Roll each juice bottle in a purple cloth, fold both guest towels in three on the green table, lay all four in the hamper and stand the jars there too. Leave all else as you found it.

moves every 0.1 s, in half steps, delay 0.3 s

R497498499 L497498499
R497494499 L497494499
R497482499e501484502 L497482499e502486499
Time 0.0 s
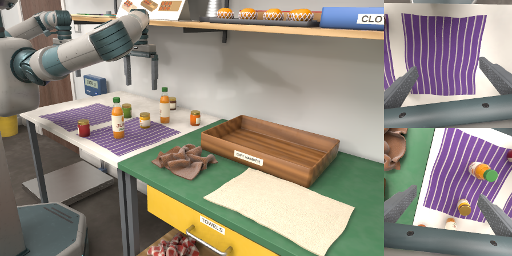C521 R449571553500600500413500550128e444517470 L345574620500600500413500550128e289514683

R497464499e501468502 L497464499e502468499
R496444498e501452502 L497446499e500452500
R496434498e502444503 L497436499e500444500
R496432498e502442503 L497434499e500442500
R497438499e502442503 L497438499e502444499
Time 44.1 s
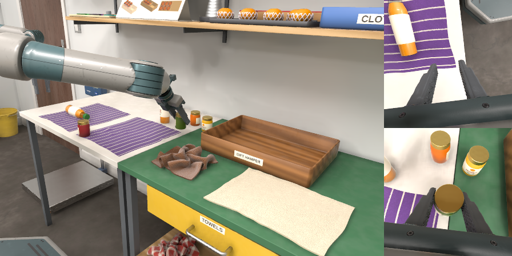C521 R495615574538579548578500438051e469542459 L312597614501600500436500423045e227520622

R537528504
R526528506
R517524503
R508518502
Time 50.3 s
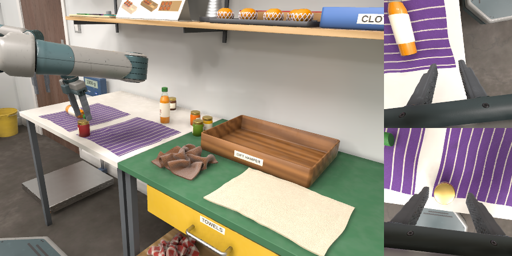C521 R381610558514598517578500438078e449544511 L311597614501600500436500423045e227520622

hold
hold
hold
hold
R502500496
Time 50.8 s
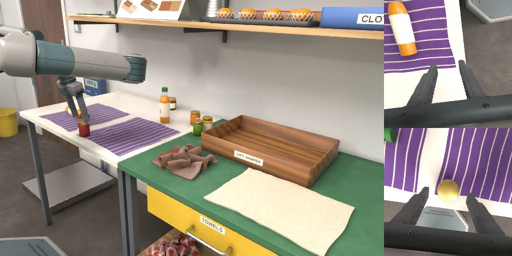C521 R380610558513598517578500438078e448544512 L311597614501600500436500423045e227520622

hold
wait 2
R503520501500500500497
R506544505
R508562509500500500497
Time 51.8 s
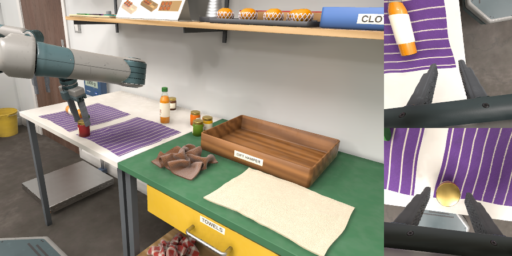C521 R381617559513598516578500438072e448548511 L311597614501600500436500423045e227520622

hold
R502504499
hold
hold
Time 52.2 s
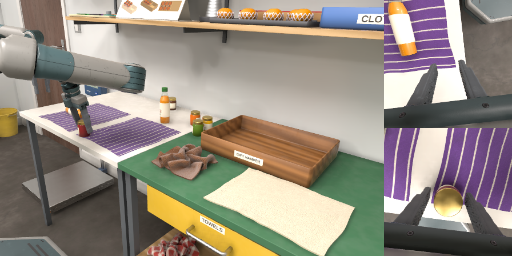C521 R382624560513598516578500438072e447553509 L312597614501600500436500423045e227520622

hold
R501498497501500502494
hold
R501498497500500500494
hold
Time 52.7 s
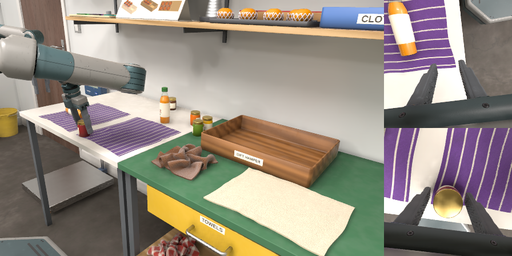C521 R382625560513598516578500438072e448553509 L311597614501600500436500423045e227520622

R499498498500500500494
hold
R499498498500500500494
hold
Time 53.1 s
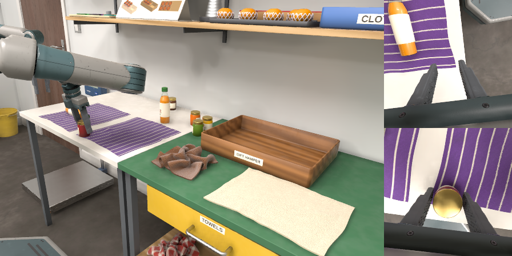C521 R382625560513598516578500438060e448553509 L312597614501600500436500423045e227520622

R501500497500500500494
hold
hold
hold
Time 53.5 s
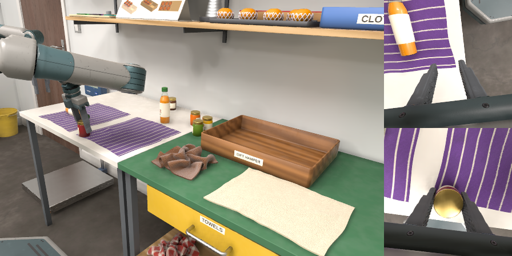C521 R382625560513598516578500438051e448553509 L311597614501600500436500423045e227520622

R502484499
R503470498
R504456499
R512454499
R542462498
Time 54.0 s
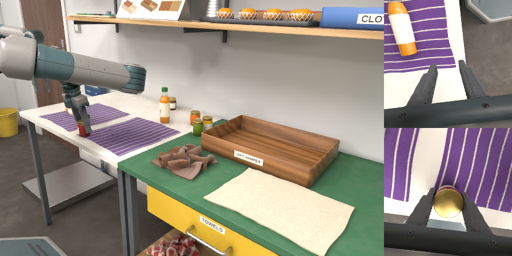C521 R382624560513598516578500438051e448553509 L312597614501600500436500423045e227520622

R579474495
R608484495
R619490494
R623490496
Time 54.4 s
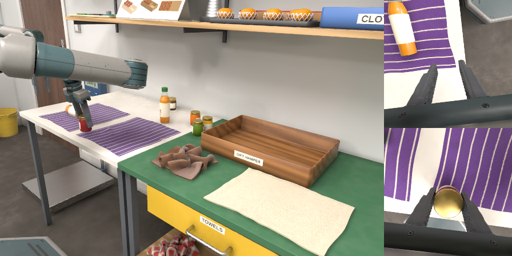C521 R388617561513598516578500438051e452547506 L311597614501600500436500423045e227520622

R623490496502500499500
R623490496
R624490493
R624490493
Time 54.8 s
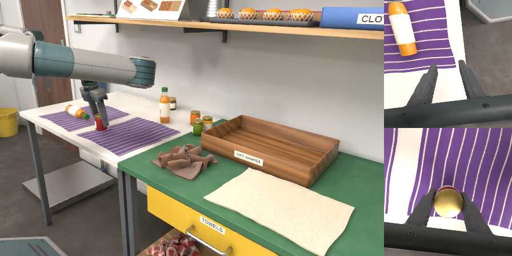C521 R407616560513598516578500438051e460543491 L312597614501600500436500423045e227520622

R624490493
R624490493
R625490495
R625490495
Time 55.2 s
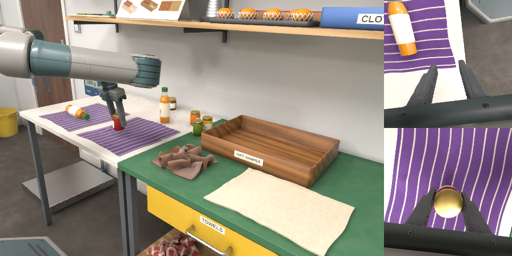C521 R427615560512598516578501438051e465540478 L312597614501600500436500423045e227520622

R625492495
R628496495
R629502494
R630506496
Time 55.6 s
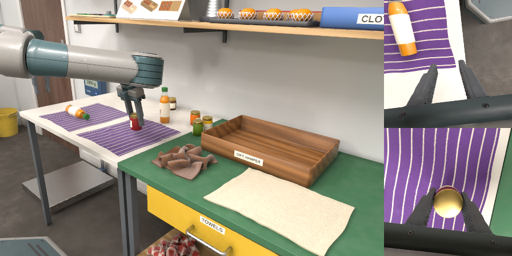C521 R445614560512598516578501438051e468538471 L312597614501600500436500423045e227520622

R632508495e503496486
R633508497
R632508495501500497500
R632508495
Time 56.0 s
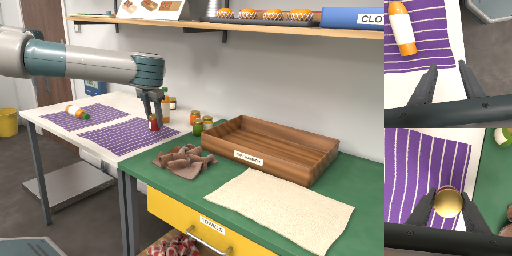C521 R468615559512598516578501438051e469537464 L312597614501600500436500423045e227520622

R628510495
R601516499
R570522500
R544528501
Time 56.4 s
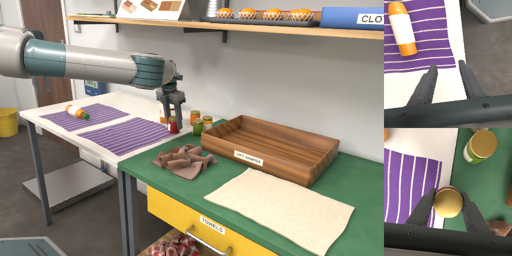C521 R490617559512598516578501438051e469538465 L312597613501600500436500423045e227520622

R533528502
R520524501
R510518500
R503512501
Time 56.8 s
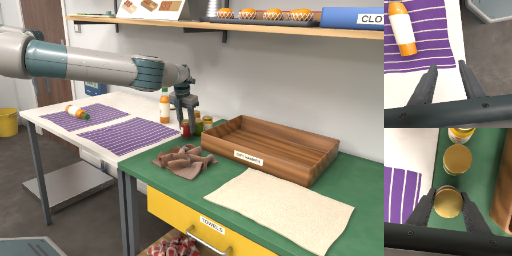C521 R499621560513598517578500438051e468539467 L312597614501600500436500423045e227520622

R501506497
R499504498
hold
hold
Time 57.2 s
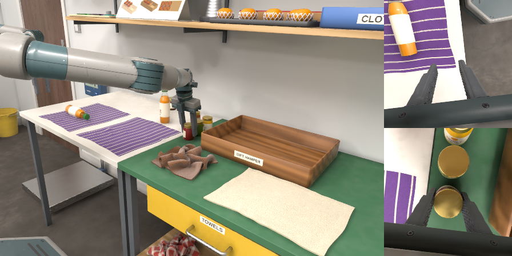C521 R501625560513598517578500438051e468542468 L312597613501600500436500423045e227520622

R499502498500500500510
R499502498500500500508
hold
hold
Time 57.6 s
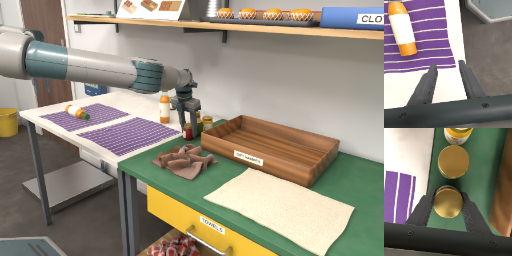C521 R501625560513598517578500438056e467542469 L312597613501600500436500423045e227520622

R498498497500500500506
hold
hold
hold
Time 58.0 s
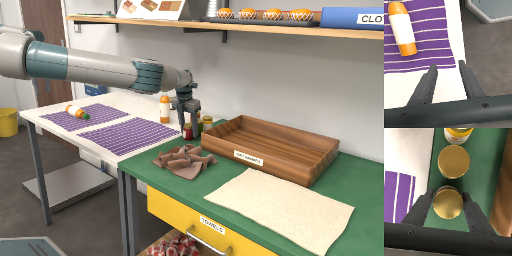C521 R501625560513598517578500438065e467542469 L312597613501600500436500423045e227520622

R499500498500500500507
hold
R499494498
R496468493
R493436490e506466484
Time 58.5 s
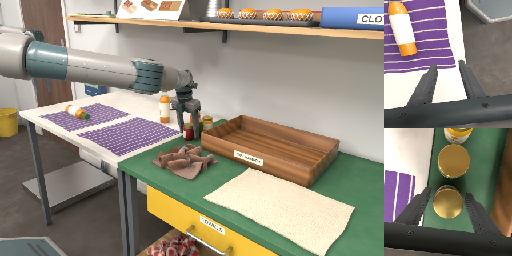C521 R501626560513598516578500438072e467542469 L312597613501600500436500423045e227520622

R490412485e509456482
R485406488502500499504e508456480
R466424504510500493500e508466473
R449444520518500488505
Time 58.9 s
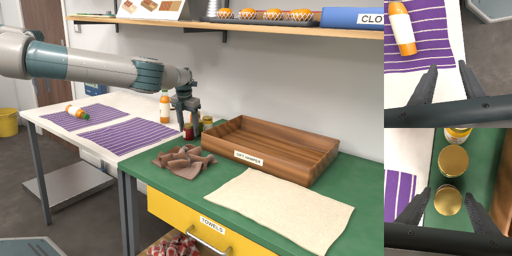C521 R501620559513598517578500438072e468538466 L312597614501600500436500423045e227520622

R433462536524500481500
R426466541527500479504
R422468546529498478500
R422468546531498479503
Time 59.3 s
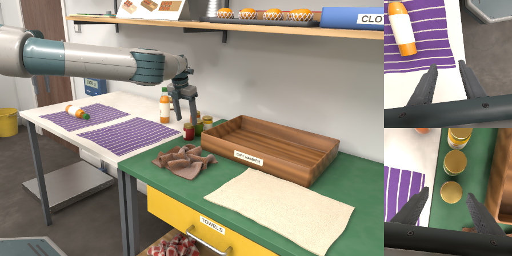C521 R497609559517596521578500438079e469534462 L312597613501600500436500423045e227520622

R421470544531498479500
R421468544531500479504
R423468543530500477500
R423468547530500477500
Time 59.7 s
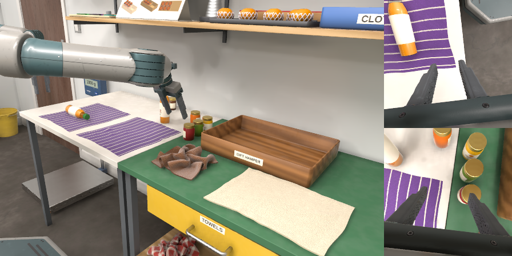C521 R483604567529588537578500438086e470535458 L312597613501600500436500423045e227520622

R430476557530500477500
R438482569530500477500
R444488577530500477500
R446490580530500477500
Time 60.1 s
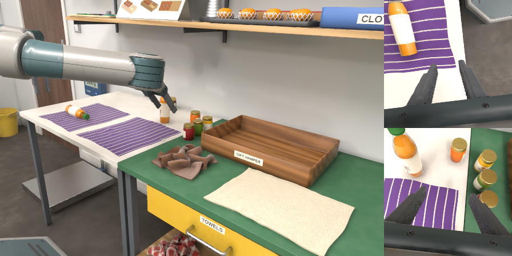C521 R471599575540577550578500438090e469539461 L312597613501600500436500423045e227520622

R446492580530498477500
R450490575529498478500
R462492555522500483500
hold
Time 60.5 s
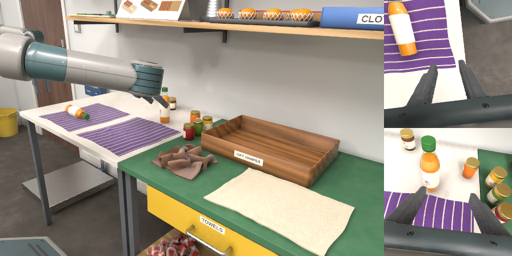C521 R463598585548564560578500438090e467545468 L312597614501600500436500423045e227520622

hold
hold
hold
hold
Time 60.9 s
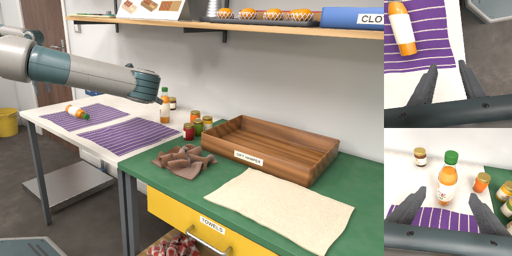C521 R457597595553551568578500438090e463552477 L312597614501600500436500423045e227520622

R519524521500500500497
R536550543500500500494
R549572561
R552574566500498500496
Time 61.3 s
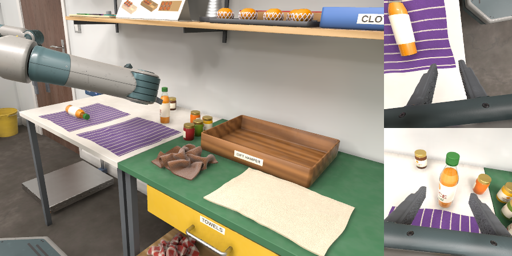C521 R456597596554549568578500438089e463553478 L312597614501600500436500423045e227520622

R547562558
R539544546500500500496
R533532538
R530524533
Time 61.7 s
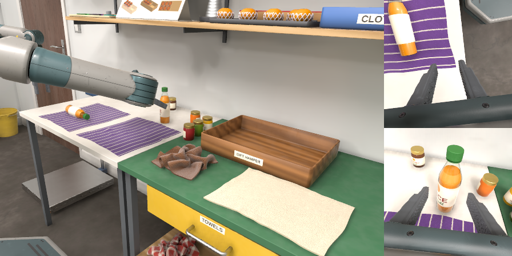C521 R463606604554550568578500438080e460557482 L312597614501600500436500423045e227520622

R520516523
R511508512
hold
hold
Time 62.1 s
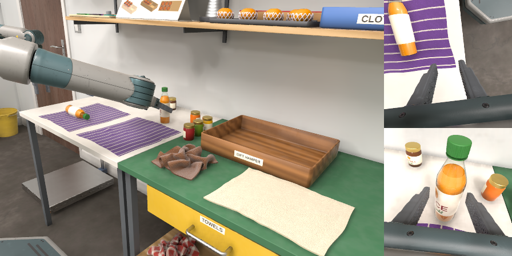C521 R469613612554550568578500438076e458559487 L312597614501600500436500423045e227520622

hold
R501498497500500500493
hold
R501498497500500500493
hold
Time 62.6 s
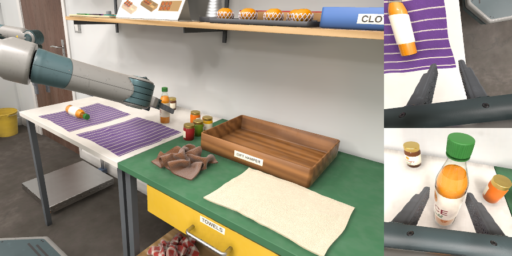C521 R470614614554550568578500438076e457560488 L312597614501600500436500423045e227520622

R499498498500500500493
hold
R499498498500500500493
hold
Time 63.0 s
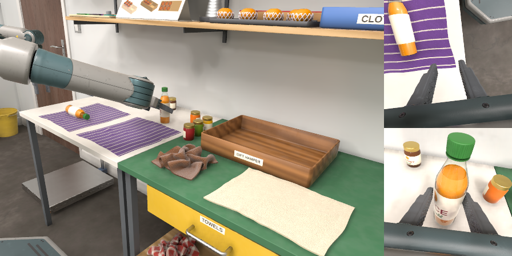C521 R470614614554550568578500438062e457560488 L312597614501600500436500423045e227520622

R501498497502500499493
hold
hold
R501498497500500500504
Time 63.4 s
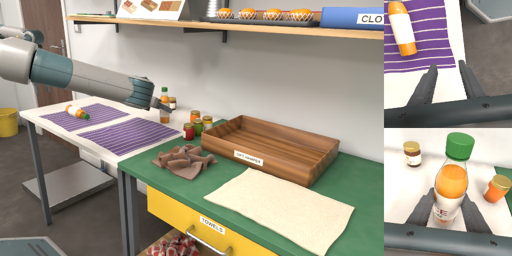C521 R470614614554550568578500438051e457560488 L312597614501600500436500423045e227520622

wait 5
R498478494e504484502
R496458491
R493440490
R490436485
